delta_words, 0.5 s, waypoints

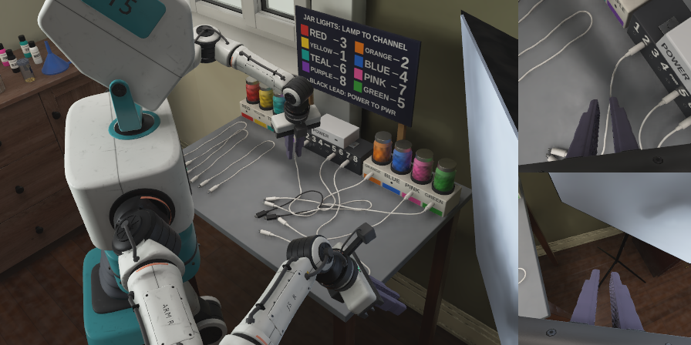R 188 849 632, 62 76 17, 27 0 -96, 17. L 22 936 1250, -7 96 27, 95 -2 32, 17. Base. Camera 1801, -5 62 78, 100 9 0

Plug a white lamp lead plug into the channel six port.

R right 0 L left 8 down 7 near 78 tipaway 5 ccw 53 tipleft 15
